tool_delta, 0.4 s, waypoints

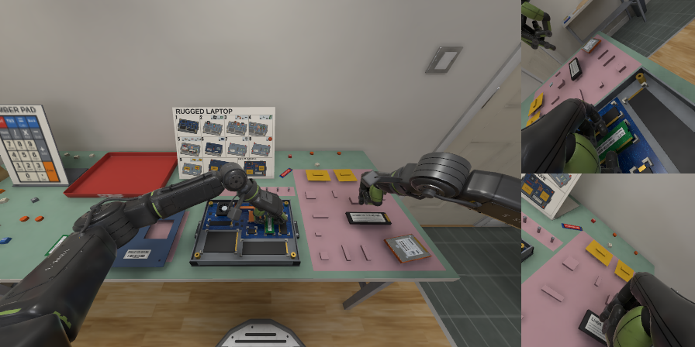R 301 407 325, 1 100 -3, 1 3 100, 0, tips 21 44 80, 17 48 125, 6 43 75, -10 41 66, -22 38 60. L 30 514 318, 0 100 0, -100 0 7, 14, tips 18 -26 107, 18 -65 108, 6 -45 64, -10 -42 57, -22 -41 52. Base. Head 0 42. Camera 1320, 0 67 74, 100 0 0

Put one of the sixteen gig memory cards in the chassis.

R500500500499499500500t500500500i500501500m500500500r500500501l500500501 L501500510500500500496t500498499i501505499m500500500r500500500l501501501 B500500500
